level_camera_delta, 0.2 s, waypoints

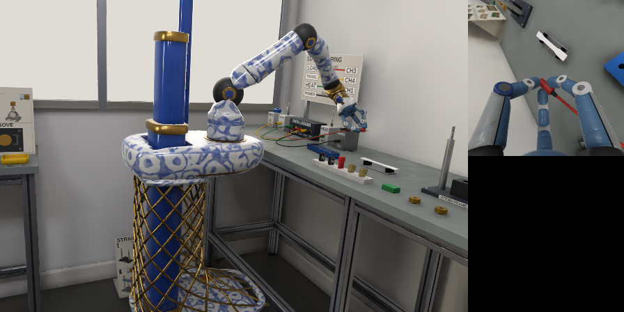R 517 216 1512, 39 64 -66, -32 77 55, 13, tips 0 -19 146, 14 3 145, -10 0 142. Base. Camera 1190, 2 23 97, 100 -7 0

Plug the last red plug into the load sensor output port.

R500500501500500500487t500500500i485498493m514501492 B497518500
